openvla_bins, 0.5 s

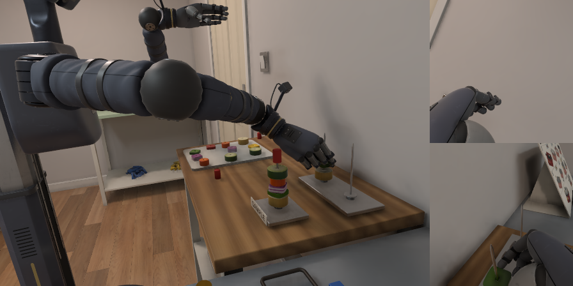R 272 44 687, 67 61 43, 40 19 -89, 20, tips 16 21 124, 15 68 125, 7 44 66, -10 41 60, -22 41 54. L 6 -419 904, 88 33 -33, -47 60 -64, 96, tips 15 12 123, 21 -106 124, 4 -106 125, -13 -107 122, -28 -104 102. Camera 324, -9 -96 -28

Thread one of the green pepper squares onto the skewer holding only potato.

129 134 130 128 128 128 13 128 127 128 127 129 128 128 128 128 128 128 128 128 128 128 128 128 128 128 128 128 255 128 128 128 128 128 128 128 128 128 128 128 128 128 128 128
